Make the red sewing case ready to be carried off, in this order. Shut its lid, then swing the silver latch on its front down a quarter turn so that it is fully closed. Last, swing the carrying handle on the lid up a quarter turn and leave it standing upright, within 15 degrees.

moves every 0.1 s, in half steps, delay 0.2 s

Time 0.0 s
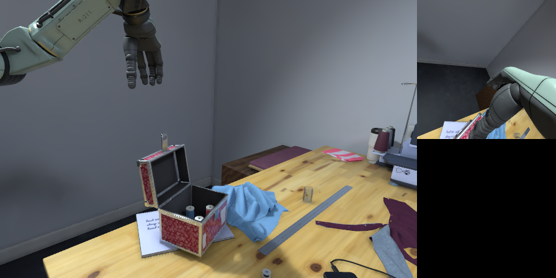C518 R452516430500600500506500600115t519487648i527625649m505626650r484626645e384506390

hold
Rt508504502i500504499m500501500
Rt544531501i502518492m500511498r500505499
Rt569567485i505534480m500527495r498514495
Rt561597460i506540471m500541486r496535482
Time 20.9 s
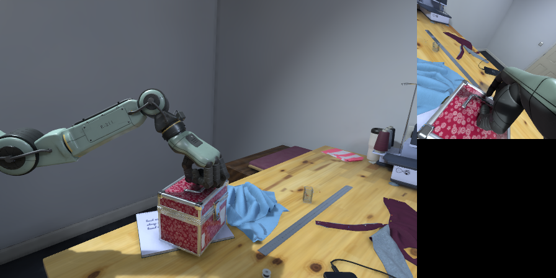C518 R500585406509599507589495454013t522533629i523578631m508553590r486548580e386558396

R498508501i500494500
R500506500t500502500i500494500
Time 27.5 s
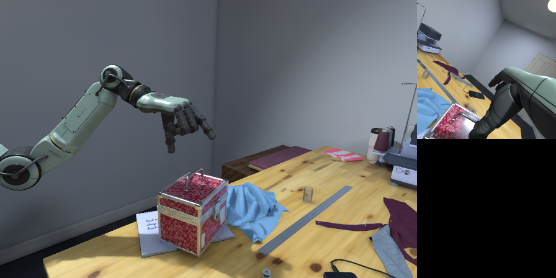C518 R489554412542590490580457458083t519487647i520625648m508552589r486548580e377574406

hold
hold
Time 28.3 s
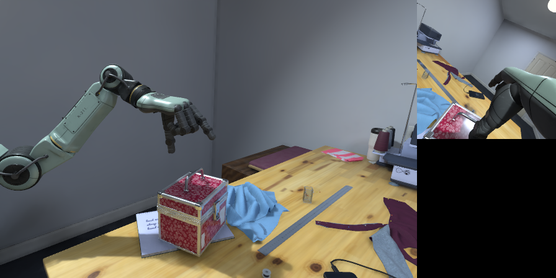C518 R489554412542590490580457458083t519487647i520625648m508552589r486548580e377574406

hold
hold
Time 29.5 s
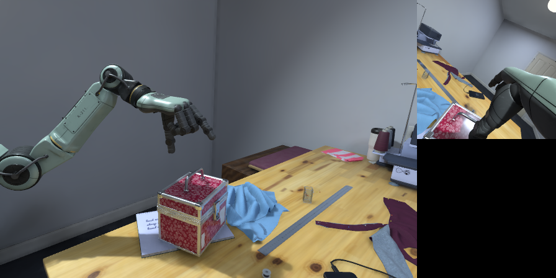C518 R489554412542590490580457458083t519487647i520625648m508552589r486548580e377574406

hold
hold
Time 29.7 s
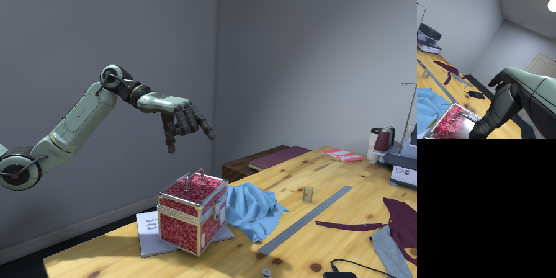C518 R489554412542590490580457458083t519487647i520625648m508552589r486548580e377574406

hold
hold
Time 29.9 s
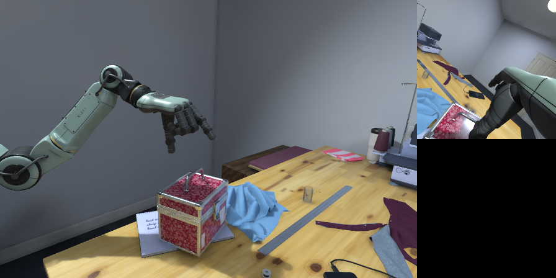C518 R489554412542590490580457458083t519487647i520625648m508552589r486548580e377574406

hold
hold
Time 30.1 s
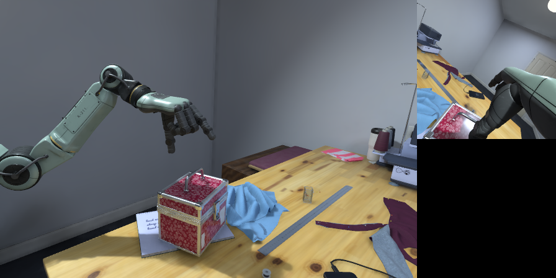C518 R489554412542590490580457458083t519487647i520625648m508552589r486548580e377574406

hold
hold
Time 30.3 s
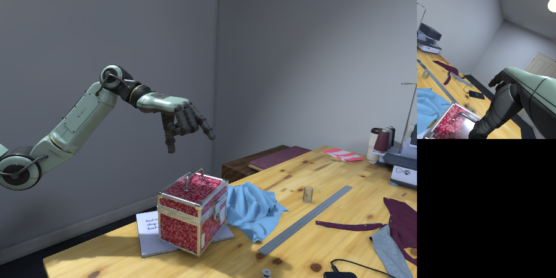C518 R489554412542590490580457458083t519487647i520625648m508552589r486548580e377574406

hold
hold
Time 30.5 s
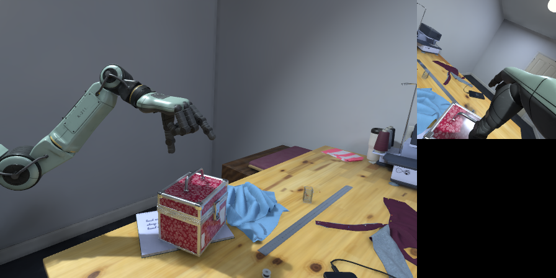C518 R489554412542590490580457458083t519487647i520625648m508552589r486548580e377574406

hold
hold
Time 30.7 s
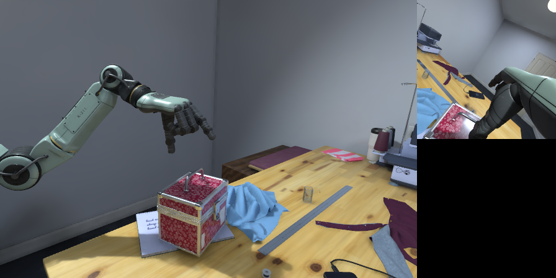C518 R489554412542590490580457458083t519487647i520625648m508552589r486548580e377574406

hold
hold
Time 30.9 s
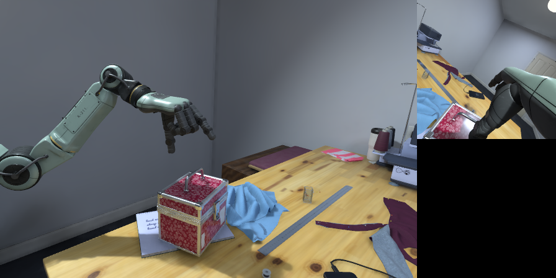C518 R489554412542590490580457458083t519487647i520625648m508552589r486548580e377574406

hold
hold
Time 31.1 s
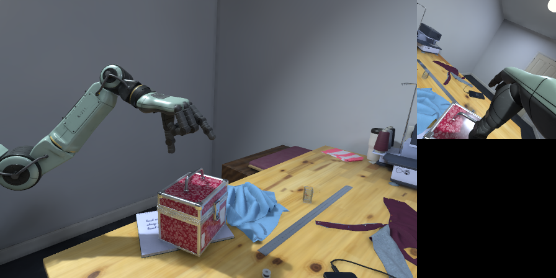C518 R489554412542590490580457458083t519487647i520625648m508552589r486548580e377574406

hold
hold
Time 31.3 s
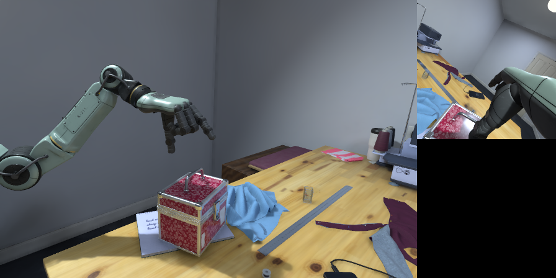C518 R489554412542590490580457458083t519487647i520625648m508552589r486548580e377574406

hold
hold
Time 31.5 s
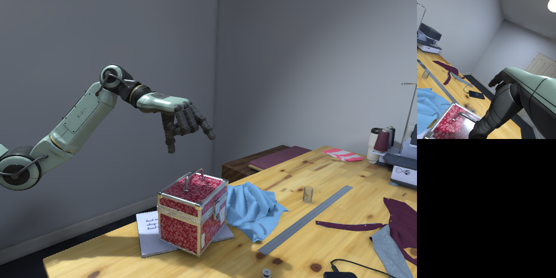C518 R489554412542590490580457458083t519487647i520625648m508552589r486548580e377574406

hold
hold
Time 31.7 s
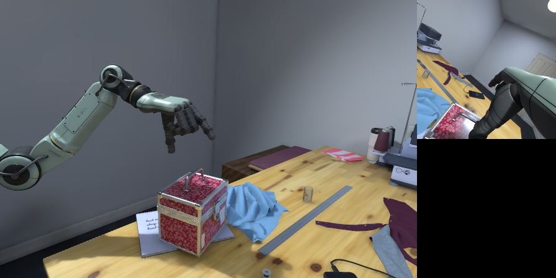C518 R489554412542590490580457458083t519487647i520625648m508552589r486548580e377574406

hold
hold
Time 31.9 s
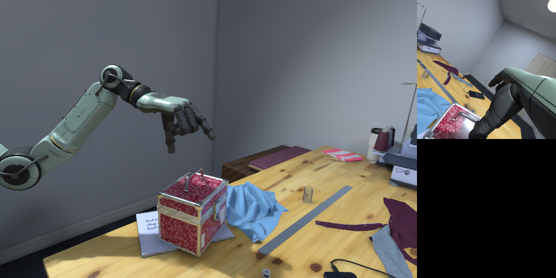C518 R489554412542590490580457458083t519487647i520625648m508552589r486548580e377574406

hold
hold
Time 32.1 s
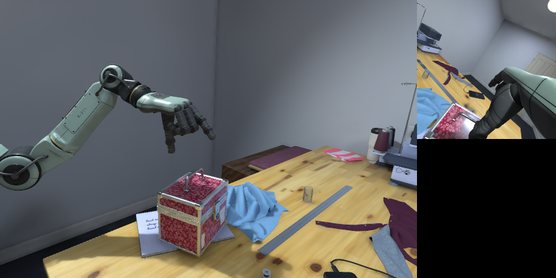C518 R489554412542590490580457458083t519487647i520625648m508552589r486548580e377574406

hold
hold
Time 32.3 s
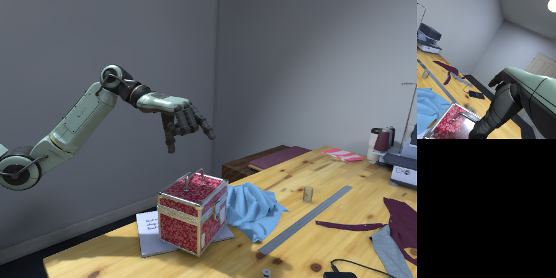C518 R489554412542590490580457458083t519487647i520625648m508552589r486548580e377574406

hold
hold
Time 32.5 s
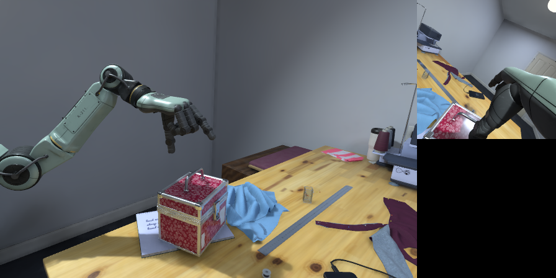C518 R489554412542590490580457458083t519487647i520625648m508552589r486548580e377574406

hold
hold
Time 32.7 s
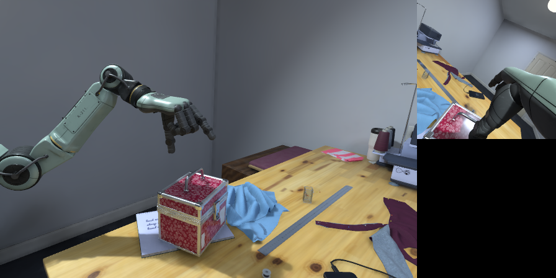C518 R489554412542590490580457458083t519487647i520625648m508552589r486548580e377574406

done
